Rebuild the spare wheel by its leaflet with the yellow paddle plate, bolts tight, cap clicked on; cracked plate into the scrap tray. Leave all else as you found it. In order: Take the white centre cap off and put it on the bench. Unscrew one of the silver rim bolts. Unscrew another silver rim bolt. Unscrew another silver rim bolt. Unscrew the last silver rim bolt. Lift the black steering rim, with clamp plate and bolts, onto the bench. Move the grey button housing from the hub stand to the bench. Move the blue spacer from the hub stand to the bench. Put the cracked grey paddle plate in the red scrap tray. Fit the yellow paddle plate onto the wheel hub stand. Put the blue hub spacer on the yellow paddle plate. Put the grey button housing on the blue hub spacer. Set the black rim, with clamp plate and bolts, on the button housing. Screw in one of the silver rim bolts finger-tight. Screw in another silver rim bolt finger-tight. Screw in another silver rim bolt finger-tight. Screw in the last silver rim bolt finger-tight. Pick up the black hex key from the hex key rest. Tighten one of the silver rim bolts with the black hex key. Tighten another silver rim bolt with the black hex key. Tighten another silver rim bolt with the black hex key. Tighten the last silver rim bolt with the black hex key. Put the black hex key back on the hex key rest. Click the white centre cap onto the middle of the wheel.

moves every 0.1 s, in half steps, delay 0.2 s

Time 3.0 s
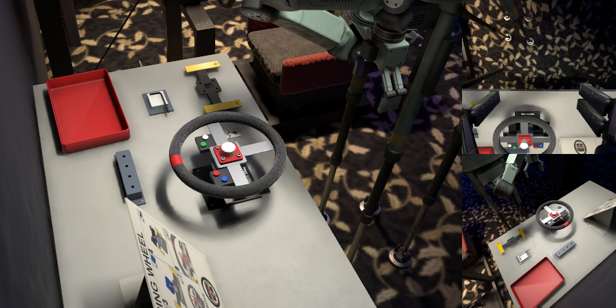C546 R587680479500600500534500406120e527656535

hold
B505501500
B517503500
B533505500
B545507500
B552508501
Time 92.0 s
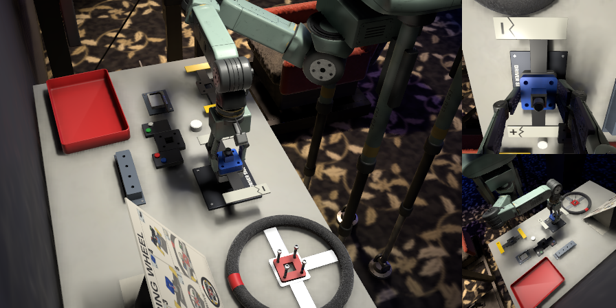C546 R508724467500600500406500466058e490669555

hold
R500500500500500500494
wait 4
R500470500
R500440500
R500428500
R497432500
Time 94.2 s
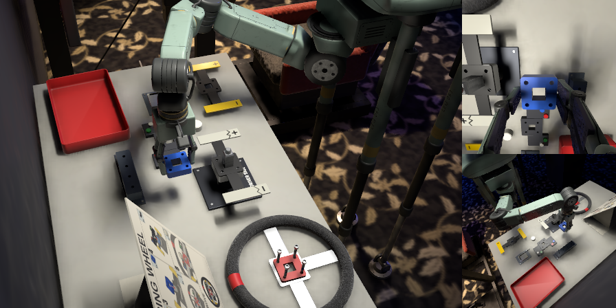C546 R476724458501600500406501466057e486676547

R501566499
R501548501500500500513
R501526501
hold
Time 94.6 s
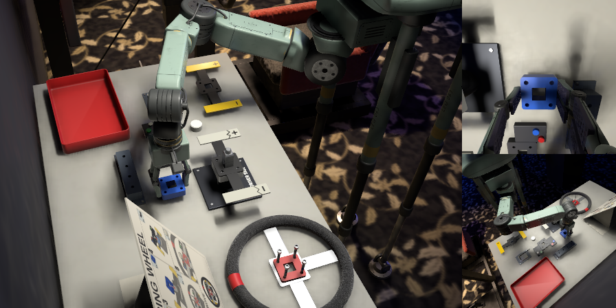C546 R475741458500600500406500466057e485683547

hold
hold
hold
hold
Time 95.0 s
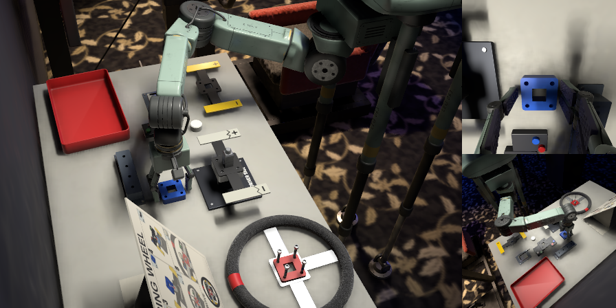C546 R475743458500600500406500466071e484683547

hold
R500472500
R500444500
R500432500
R501432499
R517436492
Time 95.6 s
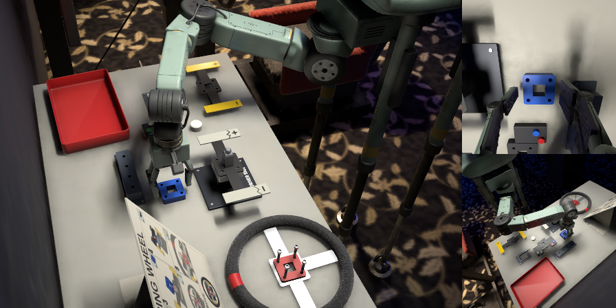C546 R475735458500600500406500466071e486679547

R536442486500500500471
R559466478
R576484471
R586496473
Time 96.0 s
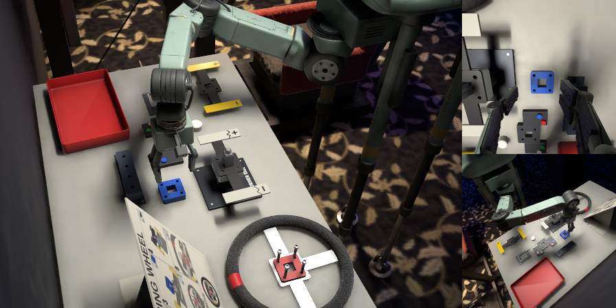C546 R480722456500600500406500466069e487672544

R589498478
R588502492
R580504505
R567506514
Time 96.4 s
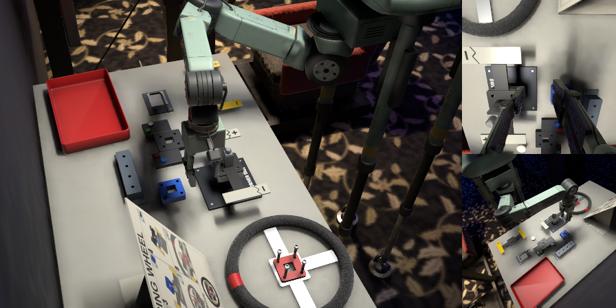C546 R497721451499600500406499466043e488670540

R553506516
R529502511
R508500503
hold
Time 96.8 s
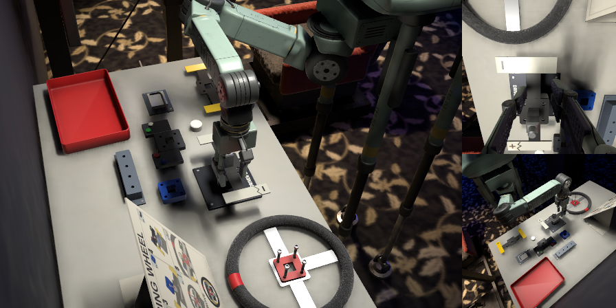C546 R513722454499600500406499466042e489667541

R500502500
hold
hold
R500518500
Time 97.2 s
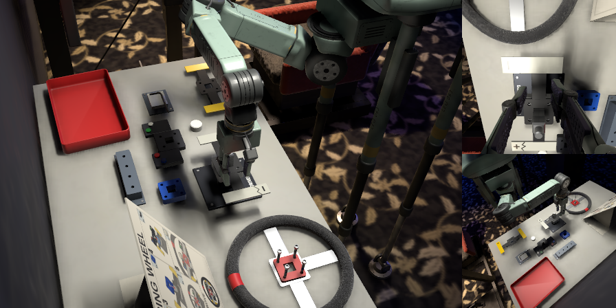C546 R513722454500600500406500466042e489668541

R500534500499500499460
R500526500499500499460
R500506500500500500460
R500500500500500500462
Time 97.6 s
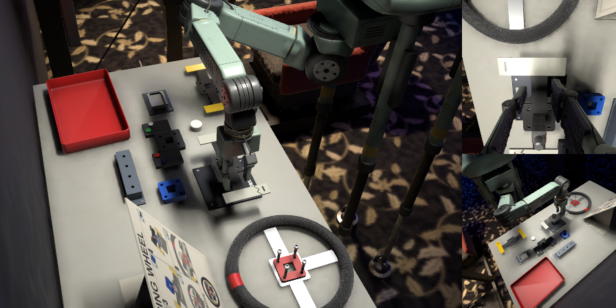C546 R513727454501600500406500466038e488670541

hold
hold
hold
hold
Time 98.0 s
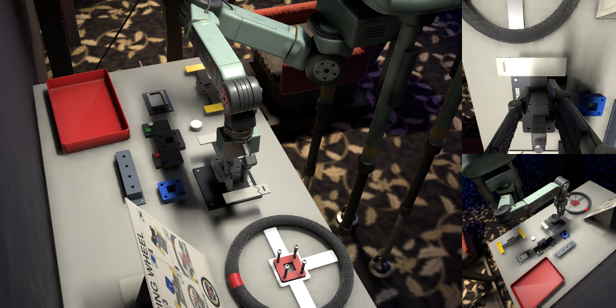C546 R513726454500600500406500466027e488670541

hold
hold
R500468500
R500436500
R499420501
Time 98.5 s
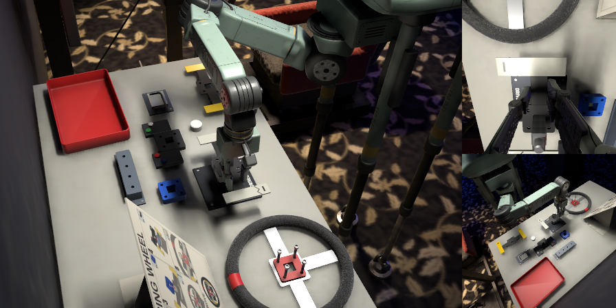C546 R513724454501600500406500466027e489669541

R497424503
R483446511
R465468521
R446488533
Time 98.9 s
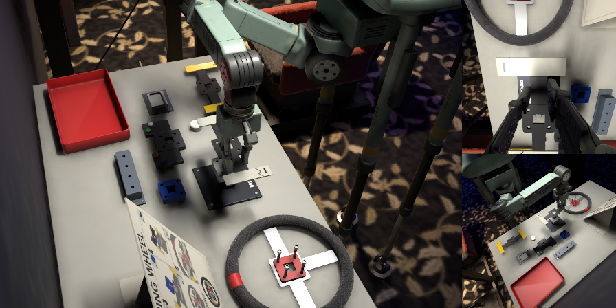C546 R512709455500600499406500466027e491663542

R432500541
R420504549
R410504556501500501500
R410504556501498501500
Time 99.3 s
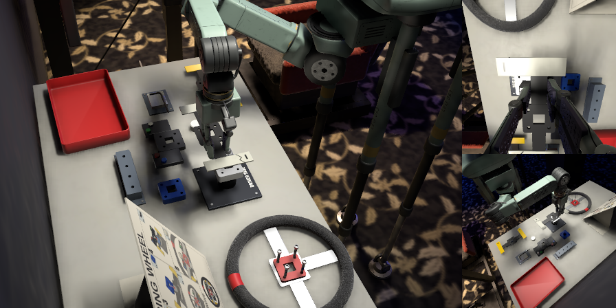C546 R497708463501600499406501466027e490666552

R407506558
R410510556
R407514558
R410518556501498501500
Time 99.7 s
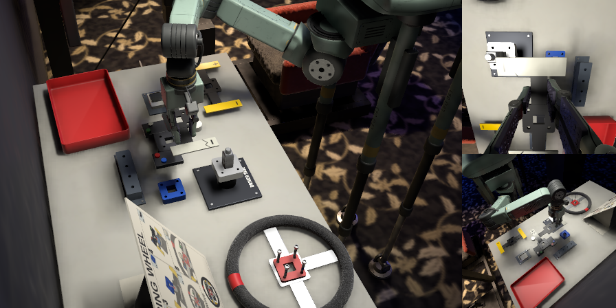C546 R477709476501600500406501465027e490671562

R411522554
R411522554
R410524556e503510519
R408524554e507496513
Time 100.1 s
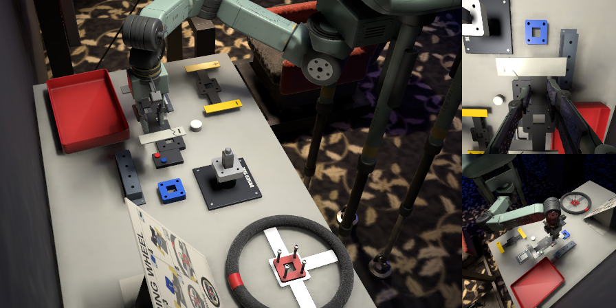C546 R457713488501600500407501464027e491676568

R410522553500498503500e503498506
R410520556
R410522556
R408524554
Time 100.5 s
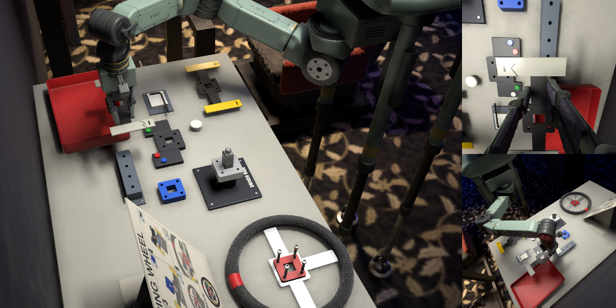C546 R437718500501600500407501463027e491677570

R411524551501498501500
R419526547
R433530540
R457538524
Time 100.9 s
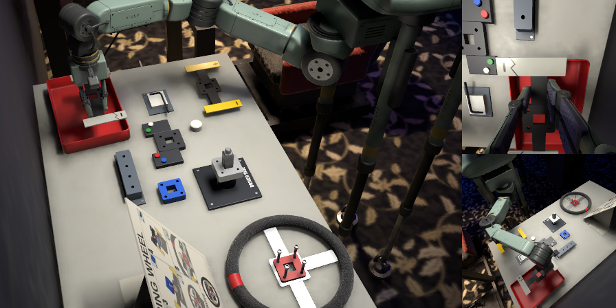C546 R418724512502600500407501462027e488681565

R481540509
R494526500
hold
hold
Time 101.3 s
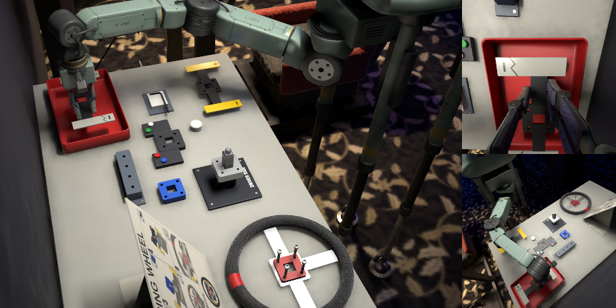C546 R412731515501600500407501462027e487684563

hold
hold
R497526497
R496550496
R496554496
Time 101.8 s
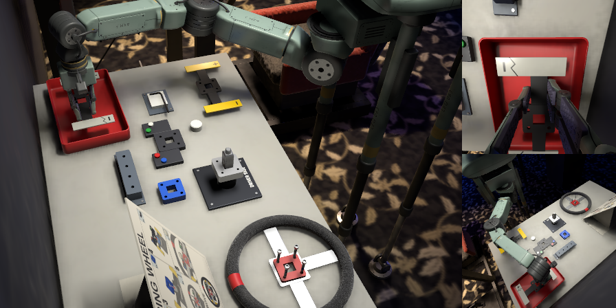C546 R412733515500600500407500463027e487686563

R499540499
R500524500
hold
hold
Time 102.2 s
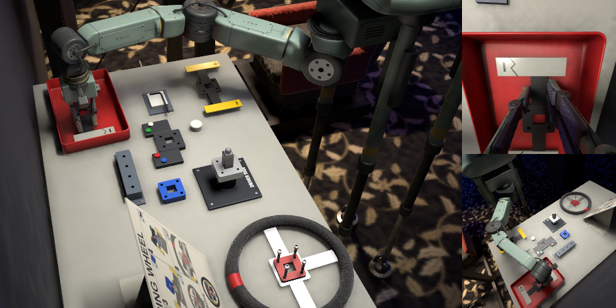C546 R411743514500600500407500462027e486690564

R501500501500500500514
hold
hold
hold
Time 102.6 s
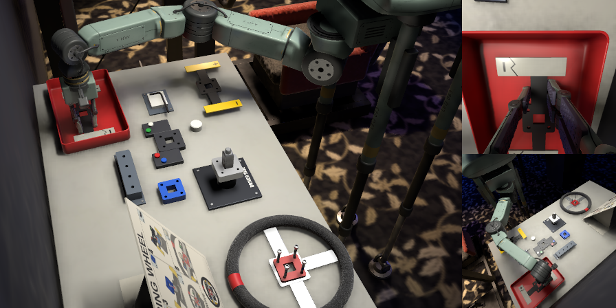C546 R411743515500600500407500462032e486690564

hold
hold
R500494500
R499470501
R500444500
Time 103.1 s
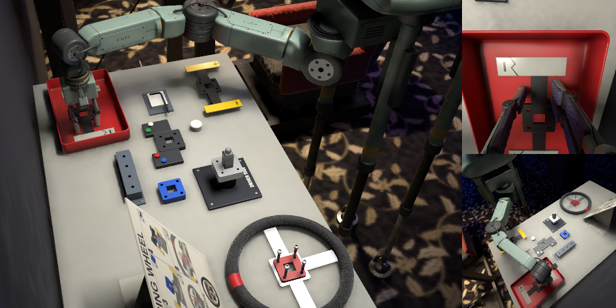C546 R411743515500600500407500462041e486690564

R500434500
R506438500
R525448512
R547460528500500500537
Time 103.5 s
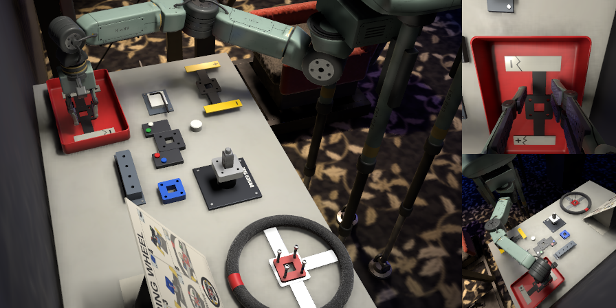C546 R411731515500600500407500462041e487684562

R568480538
R584498545500502500500
R588506549
R591506549
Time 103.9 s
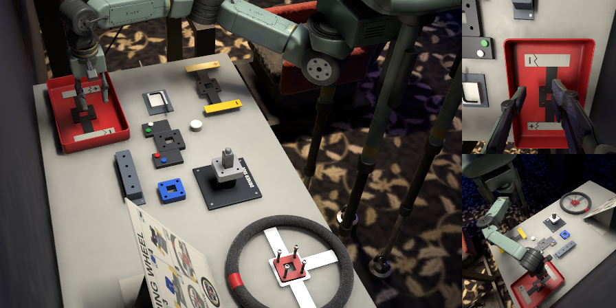C546 R423724521499600500407499463050e494680580

R591506549500502497500
R590508548
R591508549
R591508549
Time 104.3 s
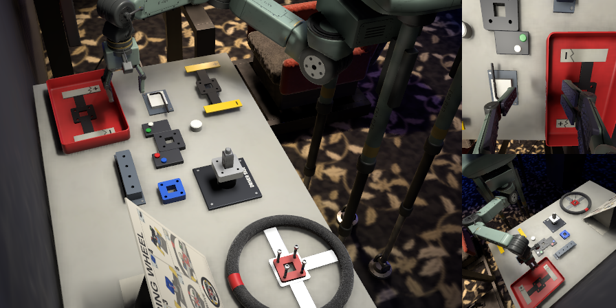C546 R442726532499600500407499464078e506680598

R591506549500502497500
R591506549
R591508549
R590508548497502497500e587498550
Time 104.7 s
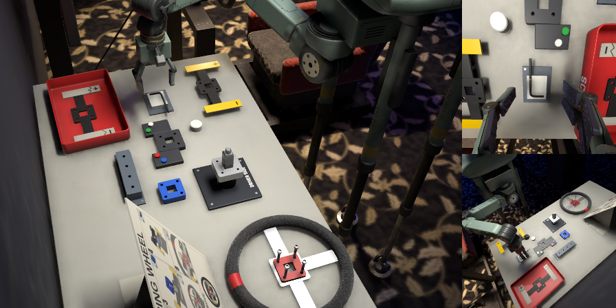C546 R462727543499600501406499465078e522681613

R591506549e599484545
R590506548500502497500e597492541
R583514543e586512535
R568524536e572524529
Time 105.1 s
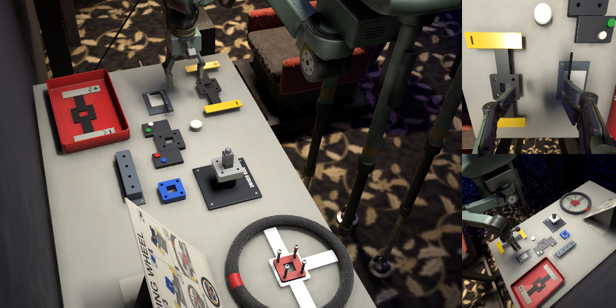C546 R481728553499600500406499466078e542680623

R539532521e547520519
R519538509e524518511
R507528502e503514503
hold
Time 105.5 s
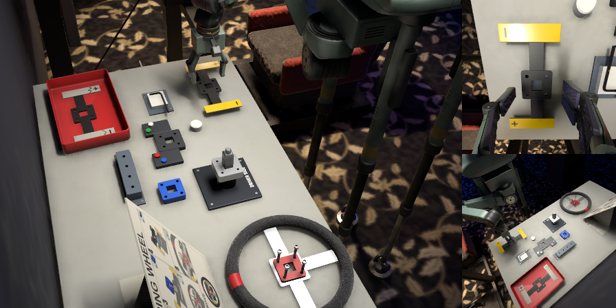C546 R493733560499600500406499466078e552684627

hold
hold
R499516501
R496528501500500500460
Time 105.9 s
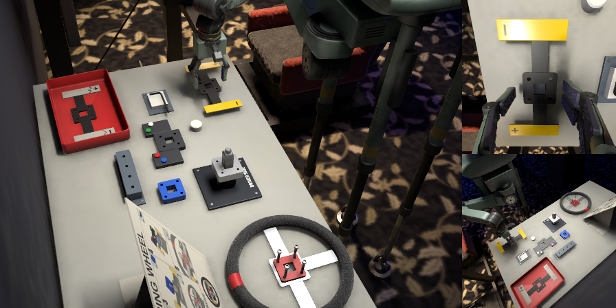C546 R494736560500600500406500466078e553685628

R497522500500500500460
R500506500500500500460
R501500501500500500460
R500500500500500500460
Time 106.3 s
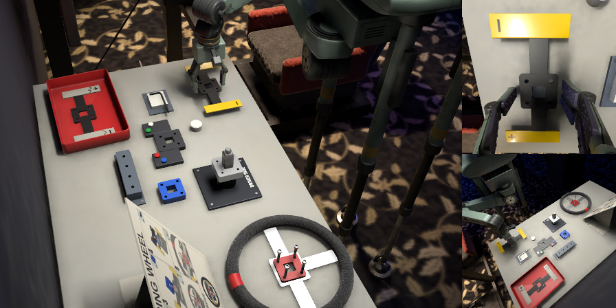C546 R493740560500600500406500466068e552687628

R500500500500500500490
R500500500500500500490
R500500500500500500490
hold
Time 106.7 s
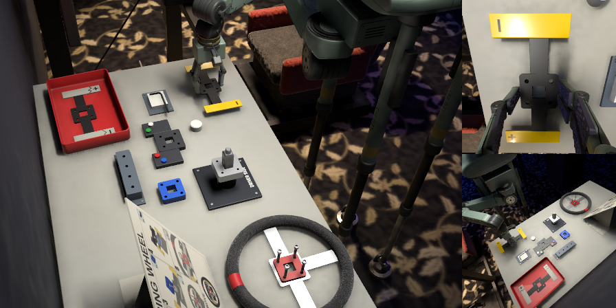C546 R493740560500600500406500466063e552687628

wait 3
R500470497
R500442489
R506432465
R510434440500500500500
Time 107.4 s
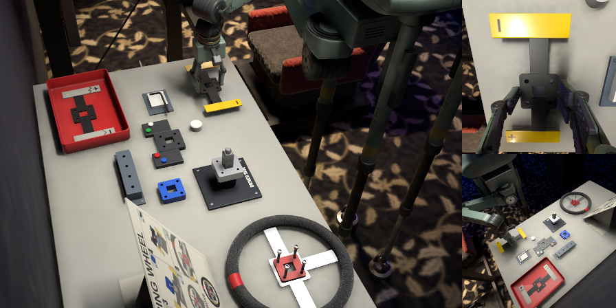C546 R493738560500600500406500466063e552686628

R512446421
R514456409
R515462404
R514464406e440444449
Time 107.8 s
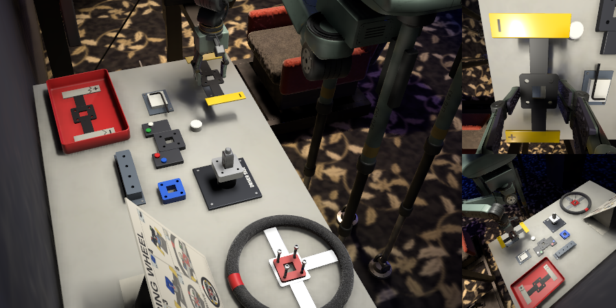C546 R496723546500600501406500466063e540673620

R514462403e428460442
R515466404e419484441
R516470402e411494432
R514474403e417492424
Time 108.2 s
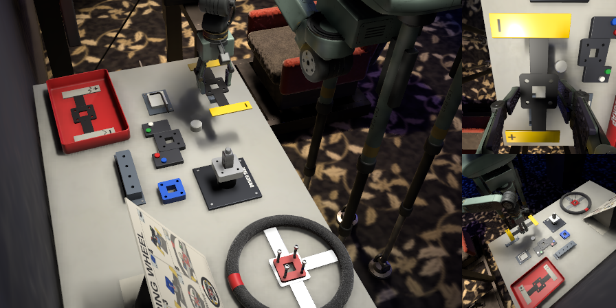C546 R499714525500600501406500466063e525664608

R514478403e421494417
R516482402e426496410
R514488400e429502405
R514492400e438504400
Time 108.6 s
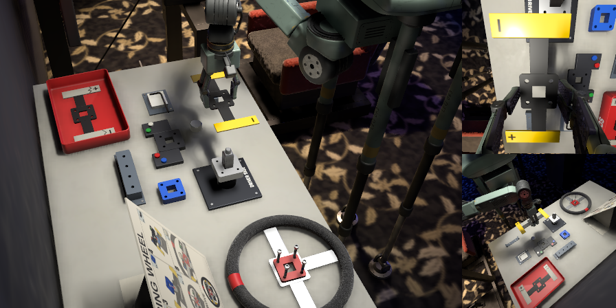C546 R503709503500600501406500466063e507662589

R514494397e449498397
R516494399e454508396
R514502409e464508405
R512516424e478504423
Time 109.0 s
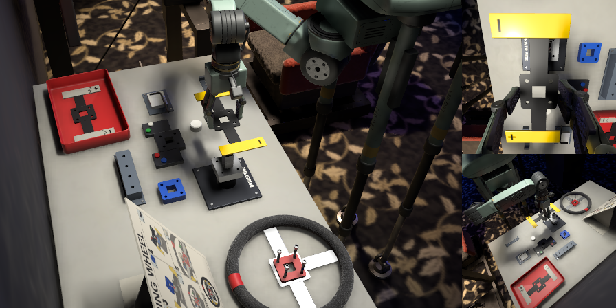C546 R506707481500600501406501466063e495663566

R506530454
R504538483
R499528499
hold
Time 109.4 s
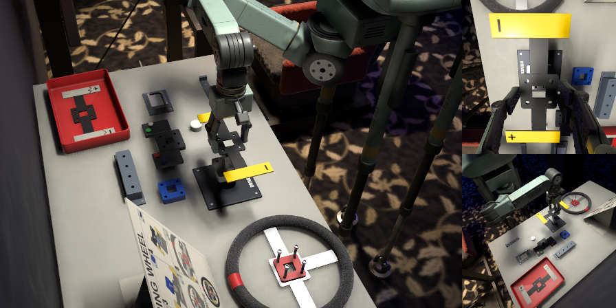C546 R509712467500600501406500466063e491665555

hold
hold
R499502501
R499506501
R499508501500502500500
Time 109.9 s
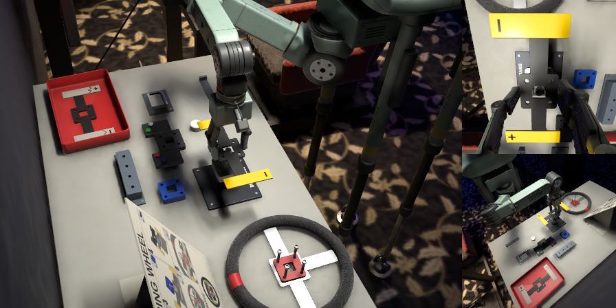C546 R508714467500600500406500466063e491665555

R499510501
R500512500
R500514500
R501528501
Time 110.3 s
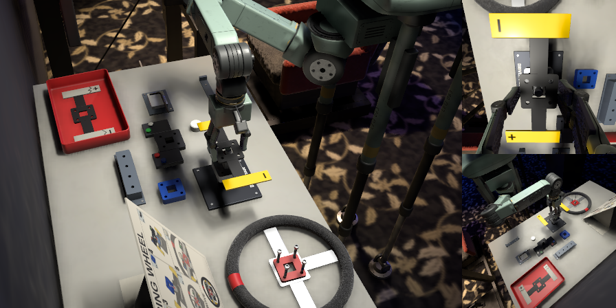C546 R508716467500600500406500467063e491666556

R499540501
R499542501
R499538501
R499524501
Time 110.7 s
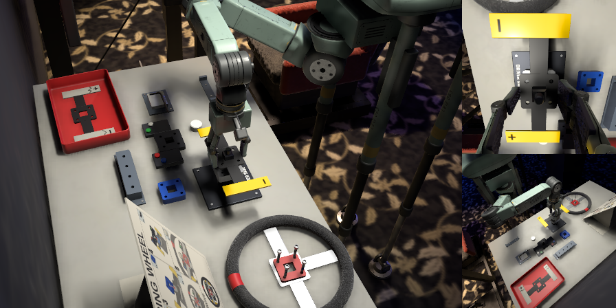C546 R508723467500600500406500467063e490669556

hold
hold
R500502503500500500513
hold
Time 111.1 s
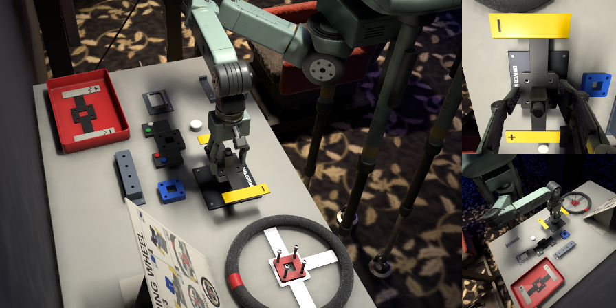C546 R508727467500600500406500467063e489671556

R500500500
hold
R501494499
R500472500
